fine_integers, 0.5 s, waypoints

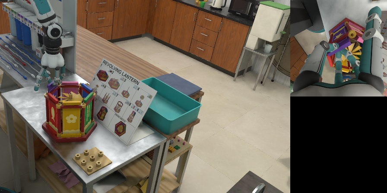R 417 -120 1037, -2 -1 -100, 43 -90 0, 7, tips 0 -12 146, 100 -32 140, 6 9 145, -6 9 146, -89 -29 145. Base. Camera -258 -1159 1715, 70 51 -50, 65 -75 14
41711,-12015,103671,30529,6978,-383,709,0,-1249,14588,9950,-3209,14036,646,909,14546,-644,891,14618,-8894,-2898,14528,0,0,0

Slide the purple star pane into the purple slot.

41658,-12124,102598,30533,6972,-383,937,0,1351,12689,9950,-3200,14051,-161,-1087,13147,168,-1401,13017,-8890,-2846,14475,3,4,1
